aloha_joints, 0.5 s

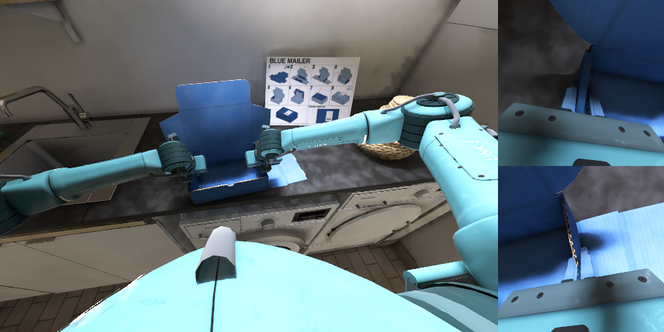R joints 88 31 -110 102 -124 61 -101, 524 -105 18, 45 4 -89, 8 -100 -1, 3. L joints 69 37 -87 107 -139 78 -101, 516 130 29, 51 3 -86, 8 -100 1, 16. Torso joints 481. Base. Head -8 47. Camera 106 -12 479, 68 -9 -73, -14 -99 0
[1.209, 0.644, -1.519, 1.871, -2.423, 1.366, -1.757, 0.15, 1.539, 0.546, -1.927, 1.773, -2.171, 1.064, -1.758, 0.02, 0.481, 0.000, 0.000, 0.000, -0.139, 0.822]

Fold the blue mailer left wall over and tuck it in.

[1.207, 0.653, -1.520, 1.870, -2.416, 1.352, -1.771, 0.06, 1.524, 0.545, -1.935, 1.774, -2.205, 1.050, -1.739, 0.00, 0.480, 0.000, 0.000, 0.000, -0.142, 0.819]
